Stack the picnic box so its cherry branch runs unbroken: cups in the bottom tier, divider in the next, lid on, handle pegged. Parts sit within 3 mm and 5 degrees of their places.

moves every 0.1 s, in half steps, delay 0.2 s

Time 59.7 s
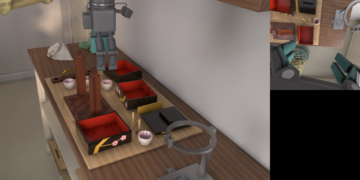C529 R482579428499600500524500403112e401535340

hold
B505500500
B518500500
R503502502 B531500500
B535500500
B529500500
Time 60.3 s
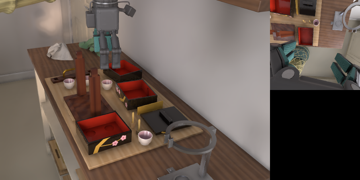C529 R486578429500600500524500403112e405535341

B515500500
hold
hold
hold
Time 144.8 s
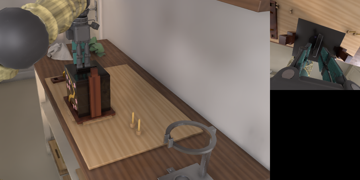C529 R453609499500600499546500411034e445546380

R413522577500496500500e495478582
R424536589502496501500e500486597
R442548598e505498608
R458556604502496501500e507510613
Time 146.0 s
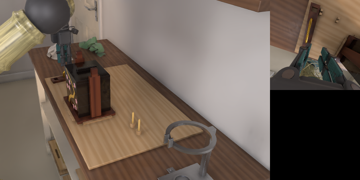C529 R423637557499600499553499415034e444552446

R499512516e500508514
hold
hold
R502500501
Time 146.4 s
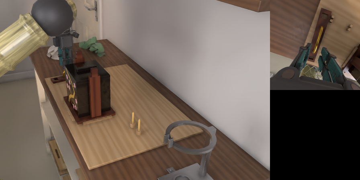C529 R423642565500600499554499416034e444554451

hold
hold
hold
hold
hold
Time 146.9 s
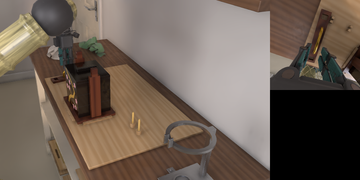C529 R423642565500600499554499416034e444554451

R499500497
hold
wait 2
R502516501502500501500
R503532499
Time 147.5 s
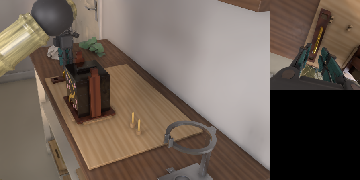C529 R423643564500600499554499416034e444554451

R504540498
R501538498e507516507
R498534499e507518507
R499528502500500500466e506514506
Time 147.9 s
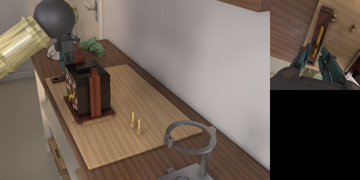C529 R423650564500600500554500416034e445557452

R499516502
hold
hold
R501498498
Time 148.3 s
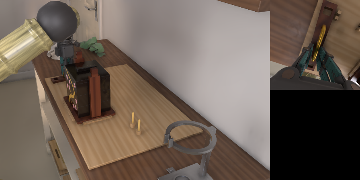C529 R423654565499600500554500416011e446559453

hold
R500496500
R500480500
R502460497500504500500
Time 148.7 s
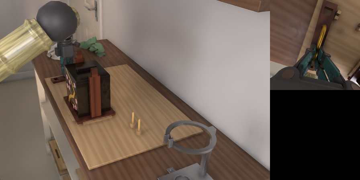C529 R423654564499600500554500416009e446559453

R507436488500512500500e490470475
R517416477500524500500e490460460
R529404462500538500500e485446445
R537402450500550500500e480438435
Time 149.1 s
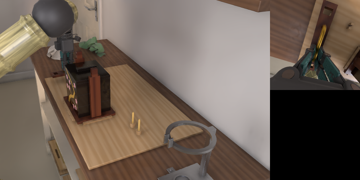C529 R425641562499600500545500411009e444552447

R541402443500558500500e474438429
R545404441500562500500e471440430
R547406440498564499500e467444432
R546408439498564499500e464446434
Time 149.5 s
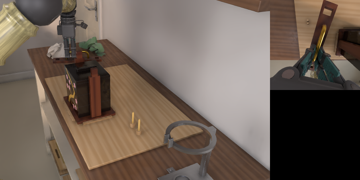C529 R434620550499600500505500400009e439539432

R545412436500564500500e461448435
R546414432500566500500e459450434
R544424419497566501500e458454428
R540440411497566501500e457458423
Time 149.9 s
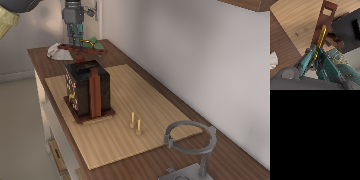C529 R443603538500600501463500407009e433531421

R535458404500564500500e459464419
R532474402498562499500e461470419
R525498419498550499500
R518518442498536499500
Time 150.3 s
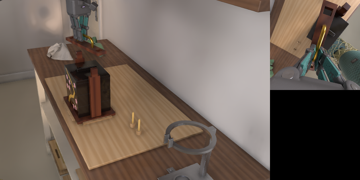C529 R451592518499600501424500436009e424522404

R510528469498520499500
R504526486
R502516497500502500500e508506498
R499508502
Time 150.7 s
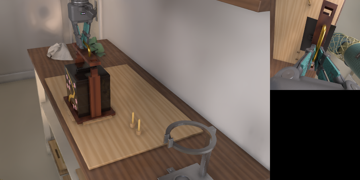C529 R454596507500600500411500455009e419519393

hold
hold
hold
hold
hold
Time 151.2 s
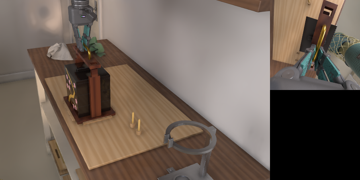C529 R454597507500600500410500456009e420519393

R499502502
R499506502
R499508502
R499506502
R499506502
R500504500
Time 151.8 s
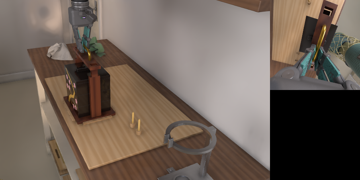C529 R454599507500600500410500456009e420519393

R500504500
R500504500
R499506502
R500506500
